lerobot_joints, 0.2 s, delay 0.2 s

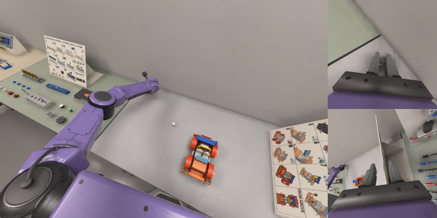R joints 116 115 86 93 86 92 -31, 402 -610 1151, 66 31 -68, -11 -86 -50, 36. L joints 78 23 72 43 -116 -59 -78, 755 347 879, 56 43 -71, 61 -79 0, 20. Torso joints 811. Base. Camera 122 22 1520, 59 19 -79, 30 -95 0
{"right_j1.pos": 116.3, "right_j2.pos": 114.7, "right_j3.pos": 85.9, "right_j4.pos": 92.7, "right_j5.pos": 86.1, "right_j6.pos": 92.5, "right_j7.pos": -30.7, "right_grip.pos": 39, "left_j1.pos": 77.5, "left_j2.pos": 23.4, "left_j3.pos": 72.3, "left_j4.pos": 43.5, "left_j5.pos": -115.9, "left_j6.pos": -59.3, "left_j7.pos": -78.4, "left_grip.pos": 21, "t1.pos": 811.0, "forward.pos": 0.0, "left.pos": 0.0, "turn_left.pos": 0.0}

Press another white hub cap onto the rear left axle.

{"right_j1.pos": 116.3, "right_j2.pos": 114.7, "right_j3.pos": 85.8, "right_j4.pos": 92.6, "right_j5.pos": 86.1, "right_j6.pos": 92.4, "right_j7.pos": -30.7, "right_grip.pos": 39, "left_j1.pos": 81.4, "left_j2.pos": 29.6, "left_j3.pos": 81.5, "left_j4.pos": 61.7, "left_j5.pos": -91.7, "left_j6.pos": -86.1, "left_j7.pos": -67.1, "left_grip.pos": 0, "t1.pos": 811.2, "forward.pos": 0.1, "left.pos": 0.0, "turn_left.pos": 0.0}
